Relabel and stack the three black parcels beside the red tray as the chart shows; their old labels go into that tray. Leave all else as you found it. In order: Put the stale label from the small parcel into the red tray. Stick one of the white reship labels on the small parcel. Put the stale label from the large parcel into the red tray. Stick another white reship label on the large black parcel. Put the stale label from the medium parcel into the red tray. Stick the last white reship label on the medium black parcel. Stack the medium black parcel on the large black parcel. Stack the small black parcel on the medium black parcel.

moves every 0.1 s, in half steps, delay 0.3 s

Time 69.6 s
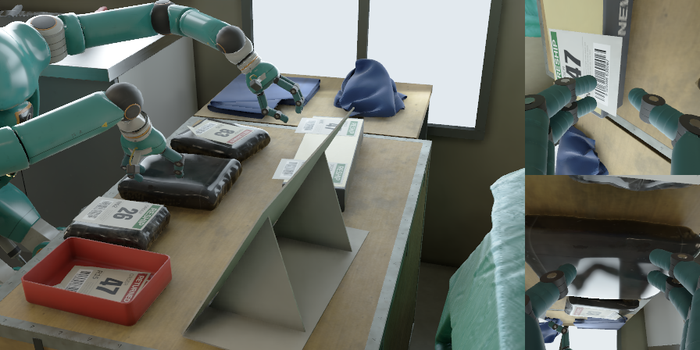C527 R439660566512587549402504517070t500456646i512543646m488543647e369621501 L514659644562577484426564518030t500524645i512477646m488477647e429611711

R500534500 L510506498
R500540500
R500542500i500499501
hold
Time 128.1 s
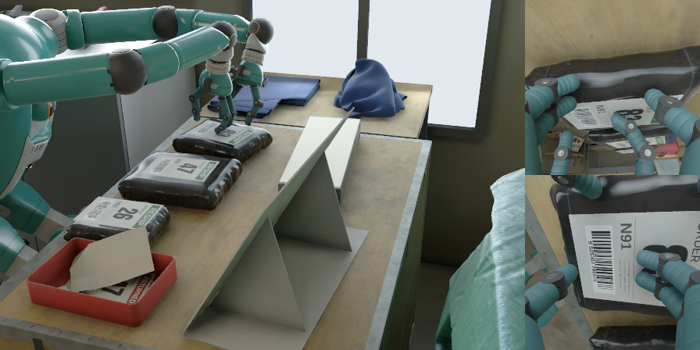C527 R462662644481597512583523448053t500459645i512529645m488529645e426607581 L479666658472586458577494436064t500540645i512461646m488457646e430616718

R509524495497500496500i500515503m500515503
R512522494i500516503m500517503e502502501
R512522494498500499500i500518503m500519503
Ri500520503m500521503
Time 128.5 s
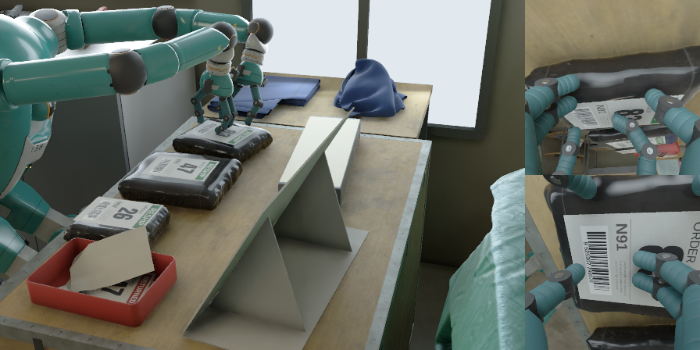C527 R463663644483598511583520448045t500464645i512527644m488526644e426607581 L479666658472586458577494436064t500541645i512461646m488458645e430616718

Ri500521503m500521503
Ri500521503m500522503
R507524494i500521503m500522503
R502526505i500521502m500521502
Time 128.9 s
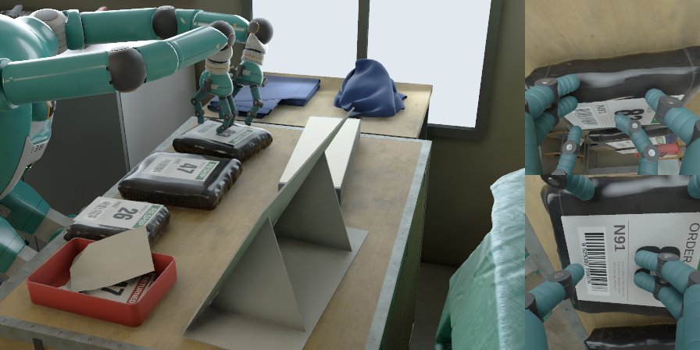C527 R463663644485598509584518448048t500464645i512529645m488529645e426606581 L479666658472586458577494436064t500541645i512461646m488458645e430616718

R494526517m500521501
R488526530
R485526537i500514501
R475526539i500508501m500508501
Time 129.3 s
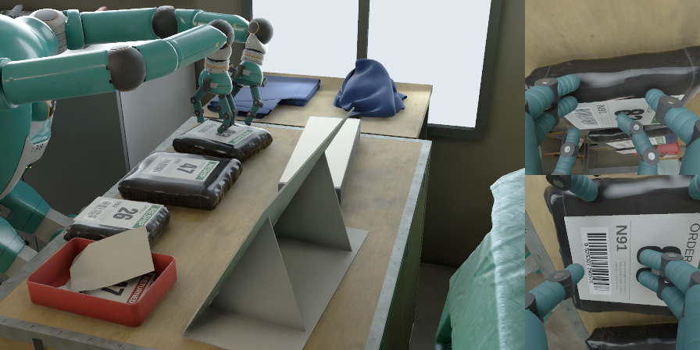C527 R463662645486599509584517448054t500464646i512535647m488535647e426606581 L479666658472586458577494436064t500541645i512461646m488458645e430616718

R467526537i500501501m500500501
R461526537i500492502m500492502e500512509
R454526531i500486502m500486502e501510503
R451526515i500482502m500482502e501508487
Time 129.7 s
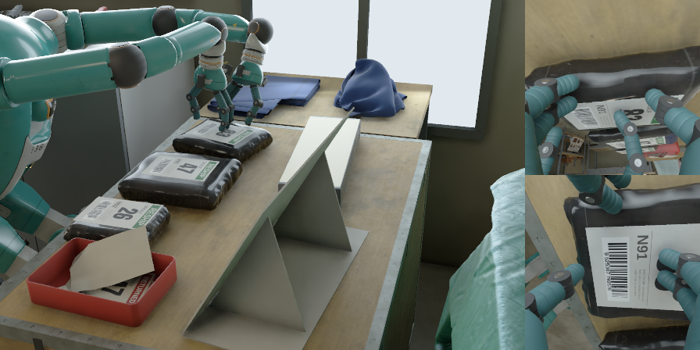C527 R459662650488599508583514446074t500464646i512554647m488555647e426605584 L479666658472586458577494436064t500541645i512461646m488458645e430616718

R453526491i500478501m500478501e503512466
R466526469505498509500i500476501m500475500
R483526452501500507500i500478499m500476499
R515524450i500484499m500481499
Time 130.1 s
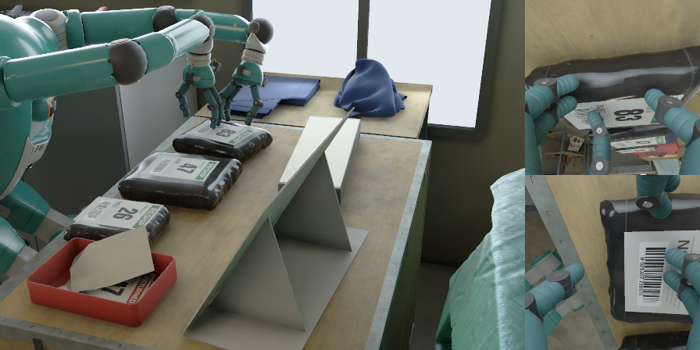C527 R452662655489599507584513447077t500464645i512557647m488558646e426603585 L479666658472586458577494436064t500540645i512461646m488457646e430616718

R545522452499500506500i500491499
R562518454497500501500i500500501m500498501
R565516456496502498500i500507502m500506502
R564514457496502498500i500512503m500510503
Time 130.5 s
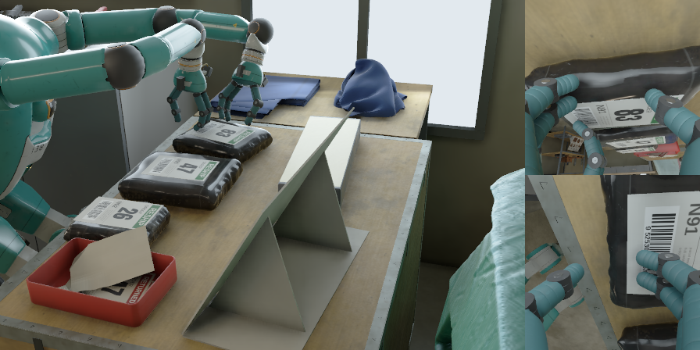C527 R448663649489599507584513448050t500463646i512530646m488531646e426603576 L479666658472586458577494436064t500540645i512461646m488457646e430616718

R567514456496500498500i500515504m500514504
R568516459497500496500i500517504m500516504
R566516467497500496500i500518503m500517503e502502519
R555518495i500518502m500518502
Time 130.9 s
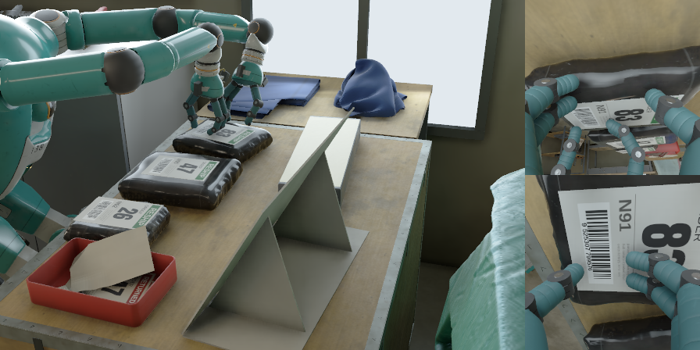C527 R459664640490599506584512448040t500463646i512520644m488520644e426605574 L479666658472586458577494436064t500541645i512461646m488457646e430616718

R541520526i500518502m500518502
R514520544499500502500i500516502m500516502
R491520547501500503500i500513501
R472522544504500506500i500508501
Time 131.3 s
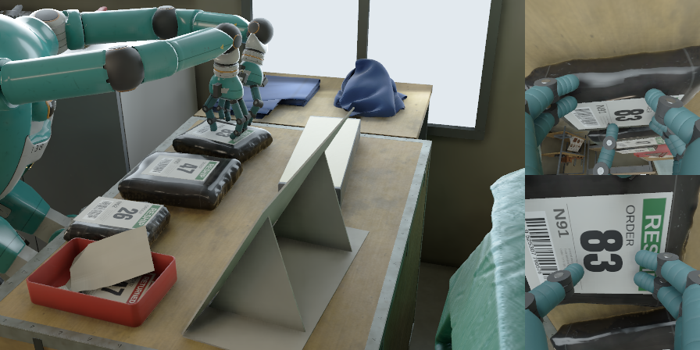C527 R472663634493600505585508448048t500463646i512529646m488529646e426605579 L479666658472586458577494436064t500541645i512461646m488458646e430616718

R459522540i500501501m500501501
R455522534505496509500i500494501m500493501
R461522526i500488501m500486501
R474522517i500485500m500483500
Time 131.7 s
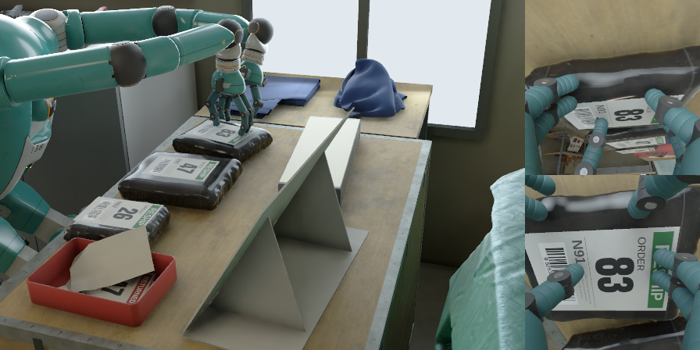C527 R473663642494600503584507446066t500463646i512547647m488547647e426605587 L479666658472586458577494436064t500540645i512461646m488457646e430616718

Ri500482500m500480500
R496522505505500509500i500482500m500480500
Ri500485499m500483499
Ri500488499m500485499
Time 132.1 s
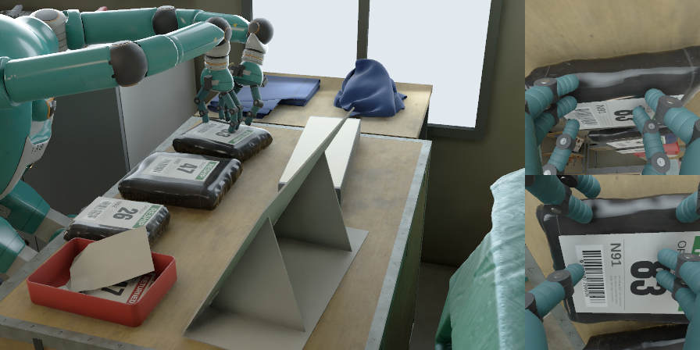C527 R466663648494600504585507447068t500464646i512549647m488549647e426605586 L479666658472586458577494436064t500540645i512460646m488457646e430616718

R496518503t500504500i500493500m500492500
R497502501t500512500i500491501m500492501
R497484501502498505500i500495501m500496501 L498532499
R503464499503492504500t500505500i500496501m500496501 L498514499
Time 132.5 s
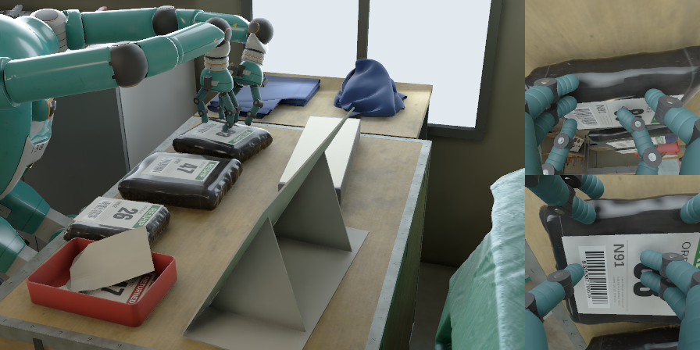C527 R465663648493600505584509447052t500463646i512533646m488533646e426605586 L479666658472586458577494436064t500540645i512460646m488457646e430616718

R504454497502484501500t500501500i500499500m500499500 L498492499
R504468495500470500500t500505498i500495499m500496499e498476510 L496458500
R504484495499454497500t500502500i500497500m500497500 L488426506t500502500m500499500
R503494493500446496500t500505499i500496499m500496499 L470426521
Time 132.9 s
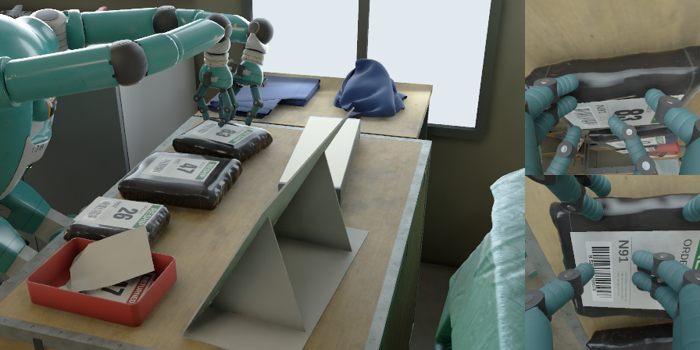C527 R465659648491599506586511450035t500474646i512526647m488526647e426604586 L479666658471586458577494436065t500541645i512459646m488458646e430616719

R504498491502446496500t500499501i500500501m500499501 L452442537
R504502491501446498500 L438464546
R503502493500446496500i500501500m500501500 L433480553
R503502493500446496500 L431486553498500499500
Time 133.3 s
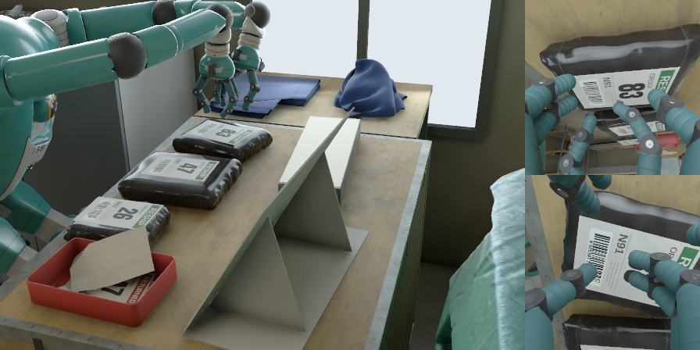C527 R466654647491600503597509478029t500477645i512523646m488523646e425600587 L476654660472587459577495436069t500544645i512458647m488457646e429610723

R504502491500446496500 L432488550e450484574
R504502491500446496500 L446492539
R503502493500446496500 L463494527499502502500
R504502491499446497500 L482498514
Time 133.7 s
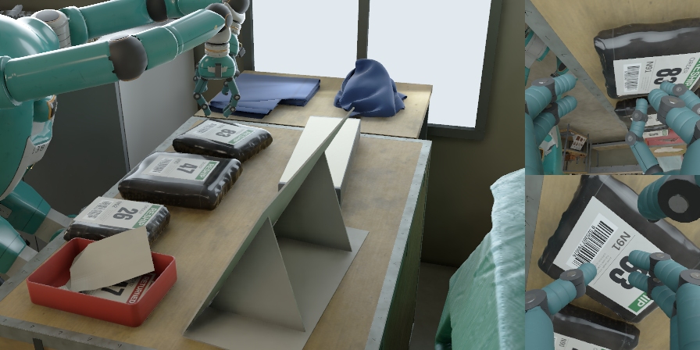C527 R467655645493600501598506518030t500476646i512523646m488523646e426601586 L462648670473587458577494437069t500544645i512458647m488457646e419607741

R504500491501446498500e499496488 L496500505
R504500491502446496500
R503500493500450496500
R503502495499460497500
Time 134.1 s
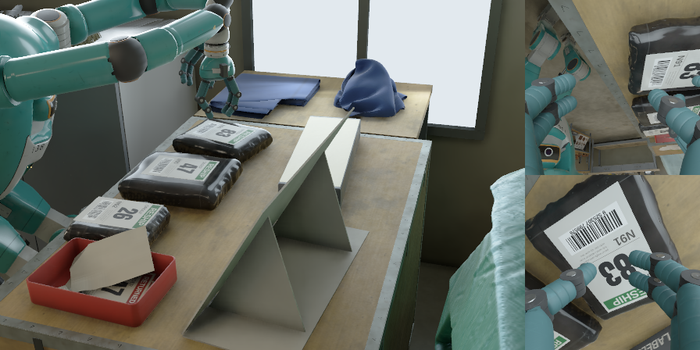C527 R468655643497600499583503555030t500476646i512523646m488523646e426601584 L453646677472586458577494436069t500544645i512458647m488457646e413605749

R502502496501472498500
R501500498500486500500
R501500498500496500500
L500500500
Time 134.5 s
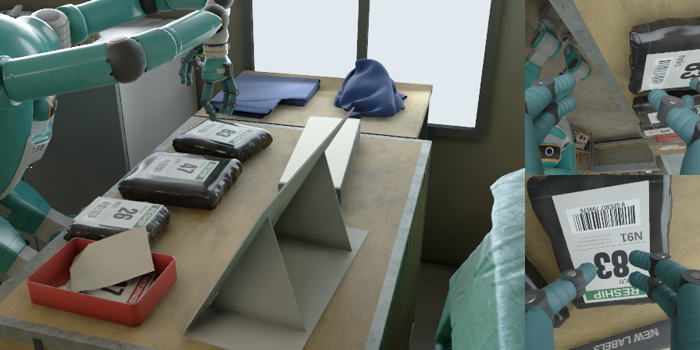C527 R468655642500600499561501580030t500476646i512523646m488523646e426601582 L453646676472586458577494436069t500544645i512458647m488457646e413605749

hold
hold
hold
R499498502
